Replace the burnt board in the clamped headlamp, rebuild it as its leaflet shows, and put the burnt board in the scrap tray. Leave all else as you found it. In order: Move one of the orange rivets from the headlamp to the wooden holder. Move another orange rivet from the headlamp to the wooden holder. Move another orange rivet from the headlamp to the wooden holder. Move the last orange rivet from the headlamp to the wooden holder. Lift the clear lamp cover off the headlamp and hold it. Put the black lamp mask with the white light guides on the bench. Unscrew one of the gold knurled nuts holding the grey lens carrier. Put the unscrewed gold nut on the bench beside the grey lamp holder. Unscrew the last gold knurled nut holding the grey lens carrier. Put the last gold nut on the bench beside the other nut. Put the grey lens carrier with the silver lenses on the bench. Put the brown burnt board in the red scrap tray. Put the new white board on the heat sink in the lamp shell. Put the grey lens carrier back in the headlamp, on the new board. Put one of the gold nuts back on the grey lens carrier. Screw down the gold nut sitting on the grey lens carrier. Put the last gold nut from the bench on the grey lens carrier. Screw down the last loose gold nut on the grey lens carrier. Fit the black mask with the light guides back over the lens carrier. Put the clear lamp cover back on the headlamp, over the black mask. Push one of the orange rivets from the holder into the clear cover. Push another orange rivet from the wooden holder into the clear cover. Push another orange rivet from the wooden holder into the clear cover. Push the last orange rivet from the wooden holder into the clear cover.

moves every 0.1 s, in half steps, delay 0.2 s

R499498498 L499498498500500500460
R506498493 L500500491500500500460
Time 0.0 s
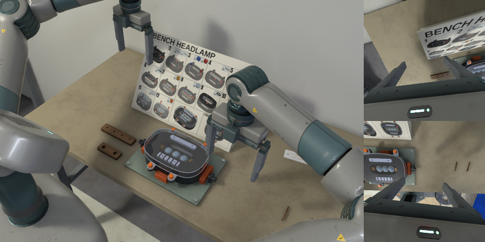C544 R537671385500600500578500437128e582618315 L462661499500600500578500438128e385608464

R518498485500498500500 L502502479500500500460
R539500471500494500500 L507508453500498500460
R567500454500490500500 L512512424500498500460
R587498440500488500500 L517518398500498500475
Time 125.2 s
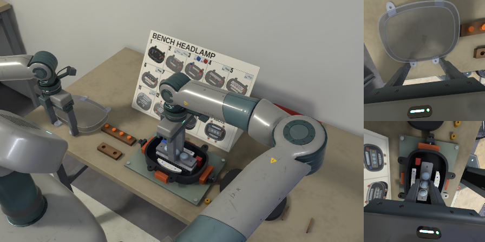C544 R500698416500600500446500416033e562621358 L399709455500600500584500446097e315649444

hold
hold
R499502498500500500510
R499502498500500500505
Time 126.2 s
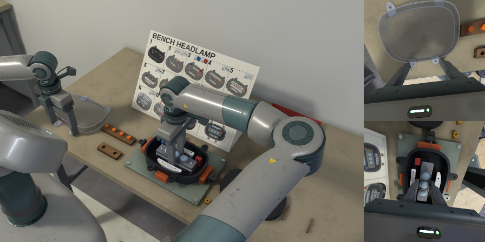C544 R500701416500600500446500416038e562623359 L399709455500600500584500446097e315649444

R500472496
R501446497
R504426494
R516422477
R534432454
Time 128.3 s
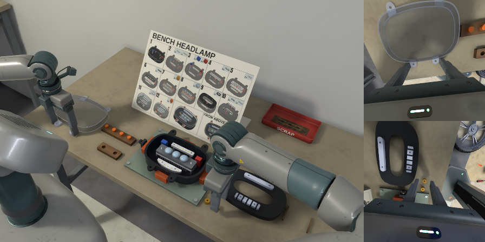C544 R531703375500600500446500416038e586628311 L399709455500600500584500446097e315649444

hold
hold
R499510498500502500488
R499520498
R498530496
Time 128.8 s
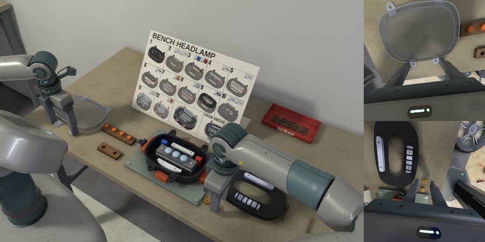C544 R531703375500600500446500416038e586629311 L399709455500600500584500446097e315649444

R499530498
R498522496
R499510498
hold
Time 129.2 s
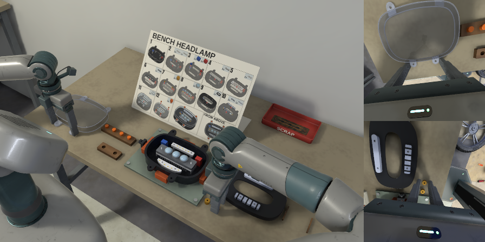C544 R530708375500600500446500416026e587631312 L399709455500600500584500446097e315649444

hold
R499498498500500500474
hold
hold
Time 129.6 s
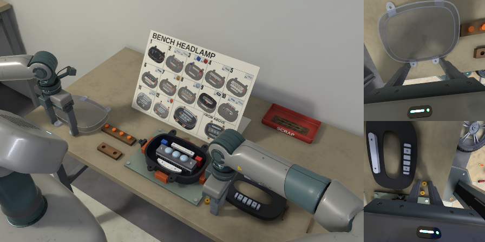C544 R530709375500600500446500416026e587632312 L399709455500600500584500446097e315649444

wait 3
R501486497e498488496
R499468498e498478495
R493442508e491462504
R479422521e484452523
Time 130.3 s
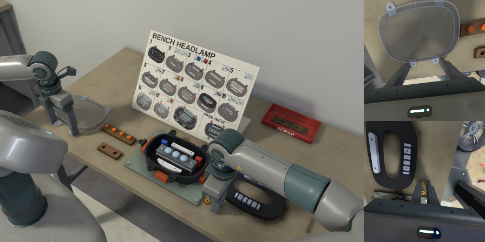C544 R530709375500600500446500416014e587632312 L399709455500600500584500446097e315649444

R454424549e471448566
R431438575e459450602
R415454594500498500500e447456625
R408462602e437464632
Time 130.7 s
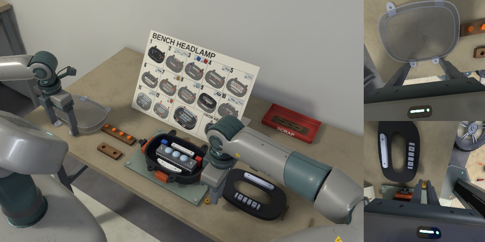C544 R528700377500600500446500416014e584625315 L399709455500600500584500446097e315649444

R407464604e429468629
R404464603e424472623
R405466605e419474616
R405466605e415478612
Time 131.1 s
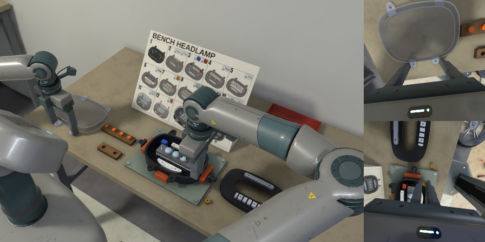C544 R515692392500600499446500416014e574618337 L399709455500600500584500446097e315649444

R407468604e410480605
R411476598
R429512576
R453548550
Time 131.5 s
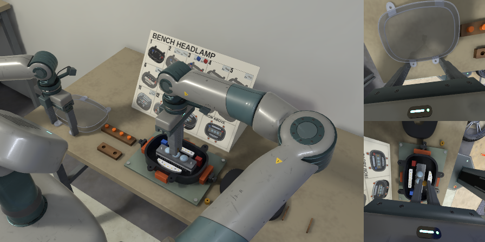C544 R498686412500600499446499416014e560613356 L399709455500600500584500446097e315649444

R479564525
R493558508
R498534501
hold
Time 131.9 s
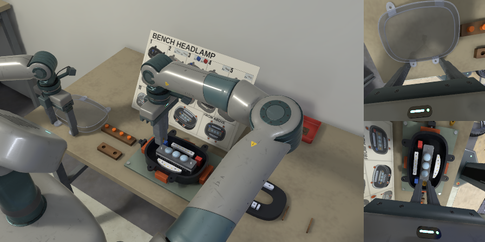C544 R488691423500600499446500416014e551616367 L399709455500600500584500446097e315649444

hold
hold
hold
R503502497
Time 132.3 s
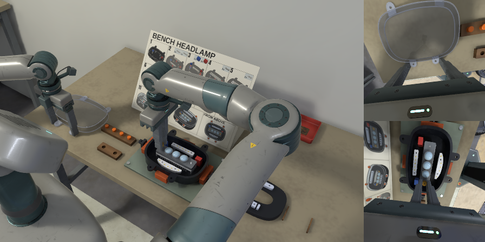C544 R488695423500600500446500416014e551619368 L399709455500600500584500446097e315649444

R502506495
R500512496
R501516497
R499512498
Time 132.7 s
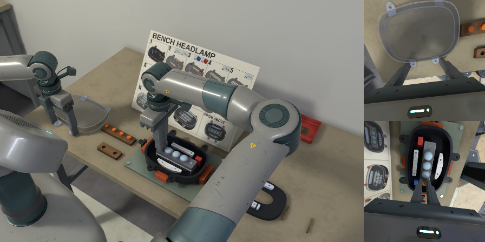C544 R488696423500600500446500416014e552619368 L399709455500600500584500446097e315649444

hold
hold
R499496498500512500500
R499492498500524500500
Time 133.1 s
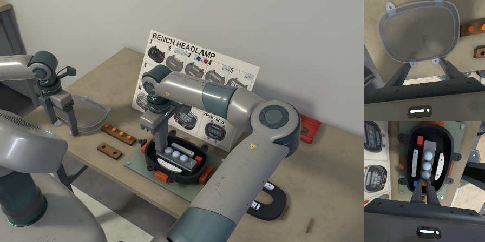C544 R488698423500600500446500416014e552620368 L399709455500600500584500446097e315649444

R499492498500524500500
hold
hold
hold
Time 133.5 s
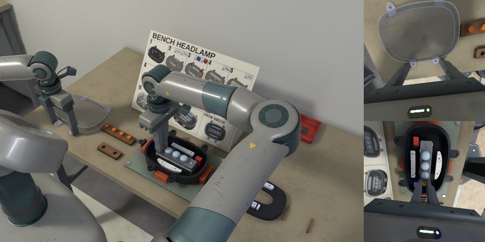C544 R488698423500600500438500422014e552620368 L399709455500600500584500446097e315649444

hold
R499492498501500502510
R499492498501500502509
hold
hold
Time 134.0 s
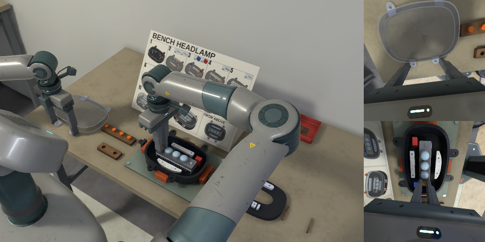C544 R488698423500600500437500423016e551619368 L399709455500600500584500446097e315649444

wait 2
R496500500502494499500
R487502506502480499500
R476504511500474500500
R471502513
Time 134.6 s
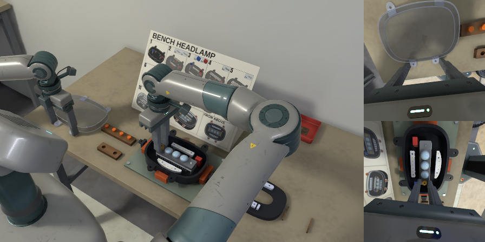C544 R488697423500600500437500423023e552619368 L399709455500600500584500446097e315649444

R474500510
hold
hold
hold
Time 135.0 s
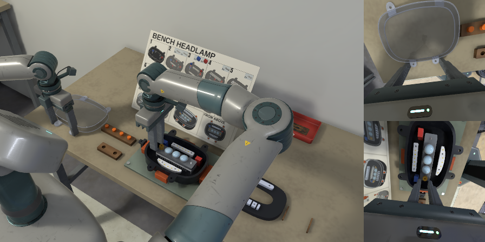C544 R484698426500600500446500416023e548621371 L399709455500600500584500446097e315649444

hold
R501498497502500499477
hold
hold
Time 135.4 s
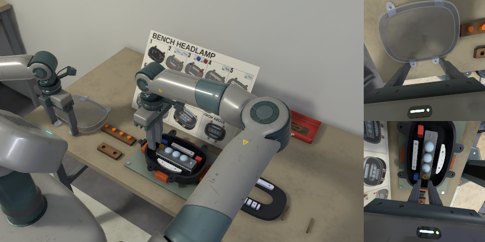C544 R483698426500600500446500416022e548621372 L399709455500600500584500446097e315649444

R501498497500500500500
hold
hold
R498498496
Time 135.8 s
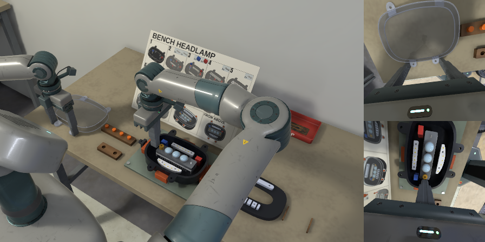C544 R483698426500600500446500416000e548620372 L399709455500600500584500446097e315649444

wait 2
R493498484
R488498473
R496496473
R511496482
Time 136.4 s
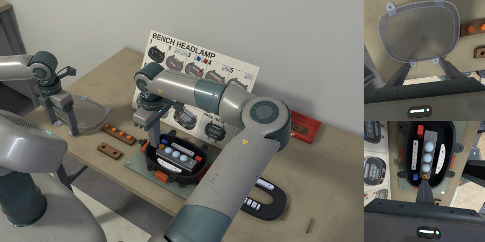C544 R482698426500600500446500416000e548620372 L399709455500600500584500446097e315649444

R521498502
R524498518
R531500530e499504503
R537500534
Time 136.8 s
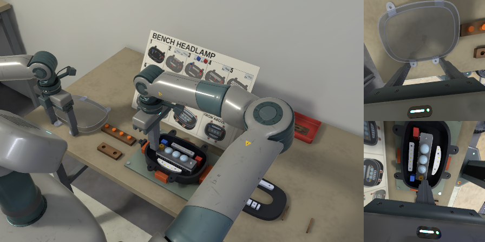C544 R482697423500600500446500416000e549620370 L399709455500600500584500446097e315649444

R522500529
R501500517
R477498484
R461498454
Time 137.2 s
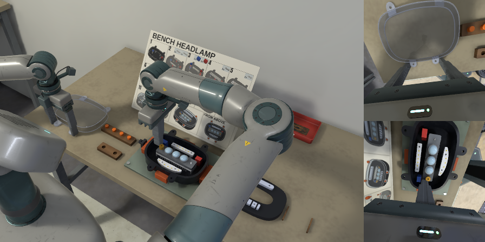C544 R486697428499600500446500416000e549621370 L399709455500600500584500446097e315648444

R474496448
R498498466
R517498494
R524498518
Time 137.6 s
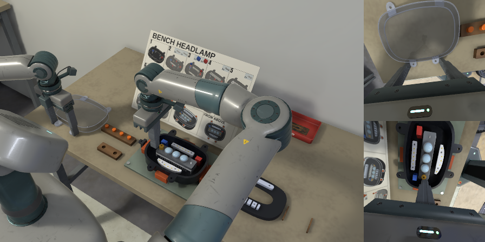C544 R482698424500600500446500416000e548619371 L399709455500600500584500446097e315649444

R531500530
R537500534
R522500529
R501498517
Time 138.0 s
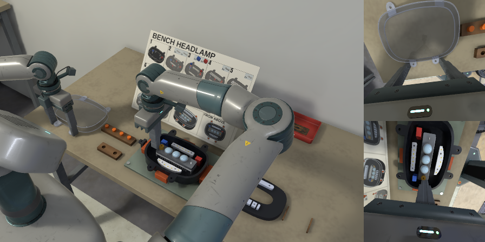C544 R484697425499600500447500415000e549620370 L399709455500600500584500446097e315649444

R475498485
R461498454
R474498448
R499498465
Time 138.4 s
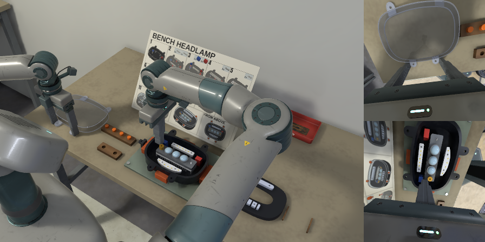C544 R486698429499600500446500416000e548621371 L399709455500600500584500446097e315648444

R517498494
R524498518
R531500530
R536500534
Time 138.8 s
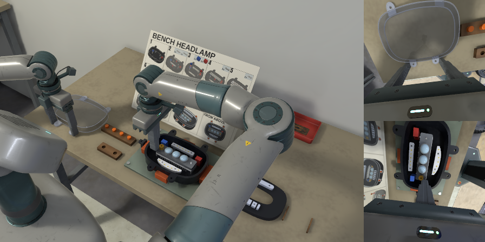C544 R482697423500600501446501416000e549620370 L399709455500600500584500446097e315649444

R524500529e489502509
R501500517
R475498485
R459498455
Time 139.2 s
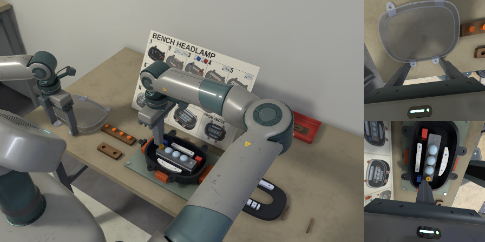C544 R486697428499600500446500416000e550622371 L399709455500600500584500446097e315648444

R474496448
R499498465
R518498496
R524500518
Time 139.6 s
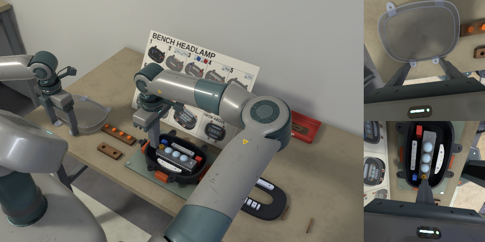C544 R482698425500600500446500416000e548619371 L399709455500600500584500446097e315649444

R531500530
R536500534
R522500529
R501500517
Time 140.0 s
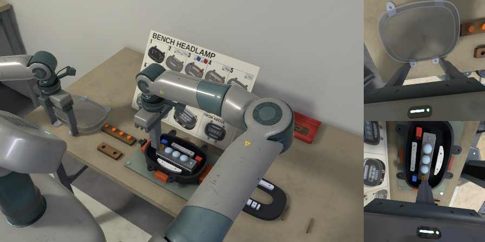C544 R484697425499600500447500415000e549620370 L399709455500600500584500446097e315649444

R477498484
R460498452
R474496448
R498498466
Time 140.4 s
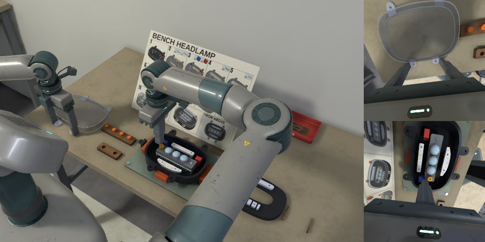C544 R486698429499600500446500416000e548621371 L399709455500600500584500446097e315649444

R518498496
R524500518
R531500530
R536500534e497502503
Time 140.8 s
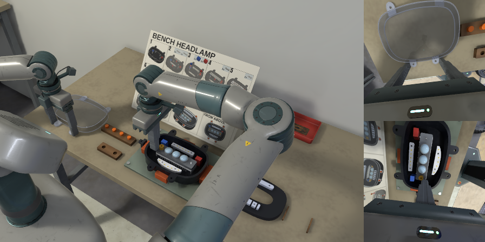C544 R483697423500600501446500416000e549620370 L399709455500600500584500446097e315649444

R522500529e489500509
R501500517
R477498484
R461498454
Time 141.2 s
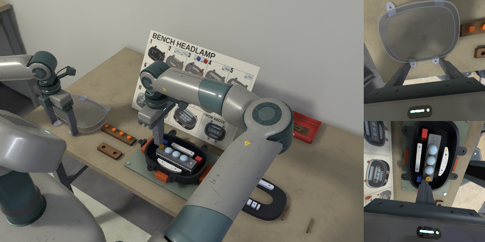C544 R486697428499600500446500416000e549621371 L399709455500600500584500446097e315649444

R474496448
R498498466
R518498496
R524498518
